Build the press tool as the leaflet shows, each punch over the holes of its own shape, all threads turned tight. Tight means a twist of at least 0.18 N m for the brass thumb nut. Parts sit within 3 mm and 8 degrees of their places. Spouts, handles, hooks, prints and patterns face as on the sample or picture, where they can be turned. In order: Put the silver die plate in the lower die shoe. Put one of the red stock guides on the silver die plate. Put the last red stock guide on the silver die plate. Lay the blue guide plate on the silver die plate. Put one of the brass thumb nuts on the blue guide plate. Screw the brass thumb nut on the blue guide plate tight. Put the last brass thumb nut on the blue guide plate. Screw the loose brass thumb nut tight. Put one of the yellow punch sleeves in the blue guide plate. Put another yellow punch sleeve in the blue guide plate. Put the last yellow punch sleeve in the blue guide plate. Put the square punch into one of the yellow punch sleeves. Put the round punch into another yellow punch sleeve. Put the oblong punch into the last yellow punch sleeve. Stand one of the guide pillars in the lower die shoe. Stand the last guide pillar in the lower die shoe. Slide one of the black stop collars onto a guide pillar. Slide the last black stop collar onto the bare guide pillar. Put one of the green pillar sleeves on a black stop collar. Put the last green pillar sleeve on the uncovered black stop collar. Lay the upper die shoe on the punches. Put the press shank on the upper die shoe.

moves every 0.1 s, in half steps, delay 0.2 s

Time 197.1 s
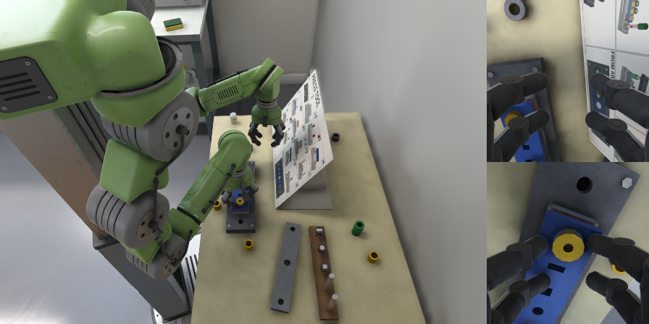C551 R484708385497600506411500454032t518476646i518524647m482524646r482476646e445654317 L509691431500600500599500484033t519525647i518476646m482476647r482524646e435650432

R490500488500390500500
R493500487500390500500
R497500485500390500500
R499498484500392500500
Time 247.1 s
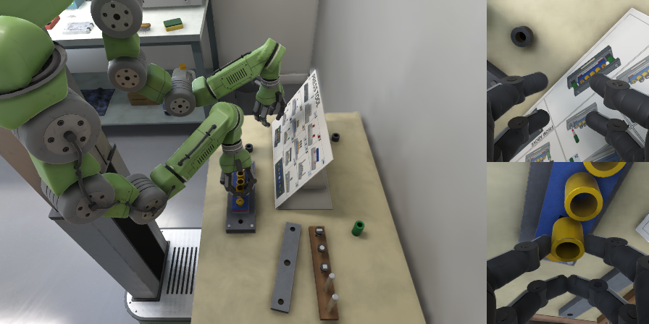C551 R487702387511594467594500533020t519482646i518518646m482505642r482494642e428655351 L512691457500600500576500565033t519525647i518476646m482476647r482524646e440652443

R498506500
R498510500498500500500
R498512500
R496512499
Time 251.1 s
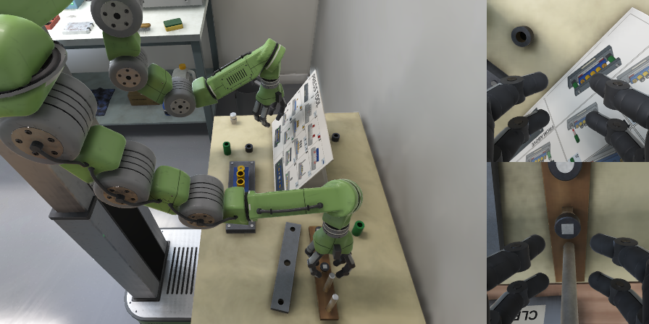C551 R545706326499597475600500498036t519474647i518527647m482526647r482475646e468644341 L512691457500600500576500565033t519525647i518476646m482476647r482524646e440652443

R498506500
R498514500
R498522500
R498528500
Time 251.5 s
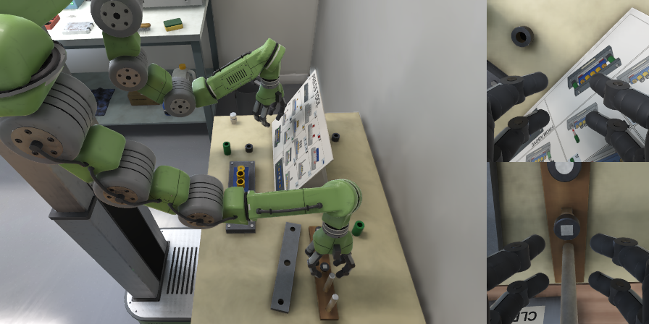C551 R545708327499597474600500498036t519474647i518527647m482526647r482475646e468644341 L512691457500600500576500565033t519525647i518476646m482476647r482524646e440652443

R496526499
R498516500
R498506500
hold
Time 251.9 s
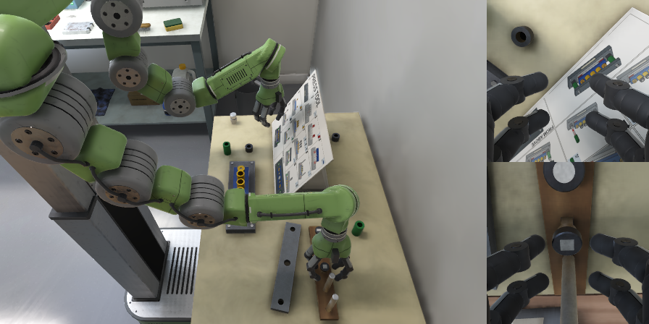C551 R545713327499597474600500498036t519474647i518527647m482526647r482475646e468645341 L512691457500600500576500565033t519525647i518476646m482476647r482524646e440652443

hold
hold
Rt500503500i500496500m500497500r500502501
R498500498t500509500i500491500m500492500r500508501
Rt500512500i500487500m500488500r500512500
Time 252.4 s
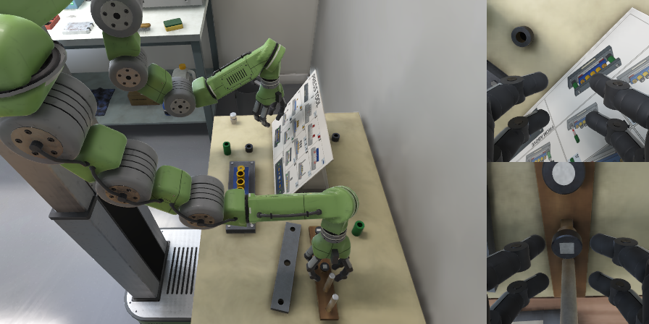C551 R545713326500597474600500498036t519474647i518526647m482526647r482475646e468645341 L512691457500600500576500565033t519525647i518476646m482476647r482524646e440652443

Rt500512500i500488500m500488500r500513500
Rt500504498i500493497m500495498r500506497
Rt500511494i500482491m500488493r500513493
R496494499t500518491i500472485m500480489r500521488
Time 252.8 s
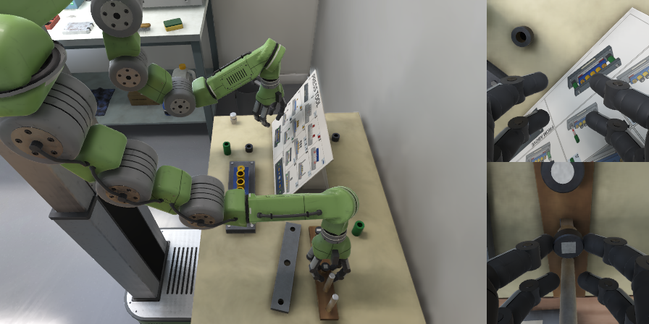C551 R545713326500597474600500498021t519483648i518520649m482515647r482486647e468645341 L512691457500600500576500565033t519525647i518476646m482476647r482524646e440652443

R498482502t500520490i500471485m500480489r500520489
R496468503500496500500t500522490i500471486m500484492r500516492
R493456507502490502500m500485493
R481454520503478506500
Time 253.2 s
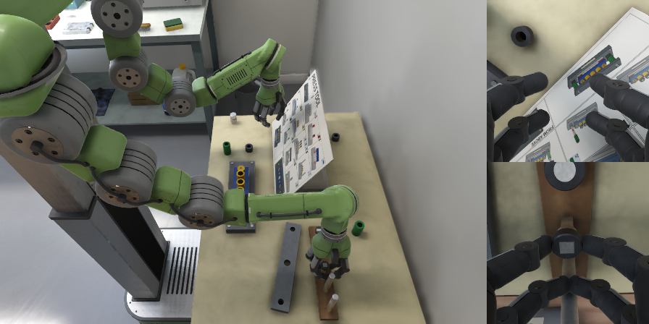C551 R545711326500597474600500499019t519483646i518517646m482506641r482495641e468645341 L512691457500600500576500565033t519525647i518476646m482476647r482524646e440652443

R471456532507462509500
R459466547511446512500
R452474558512432516500
R449480564512424516500
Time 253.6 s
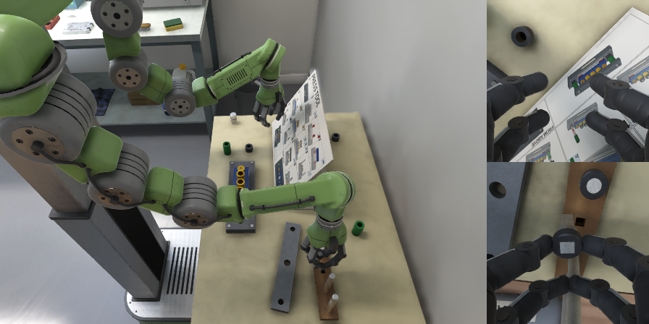C551 R541702332500598478598504521018t519483646i518517646m482506642r482496642e464646342 L512691457500600500576500565033t519525647i518476646m482476647r482524646e440652443

R447484566512420514500
R445486565515420512500
R445484567515418510500
R447484567513418508500
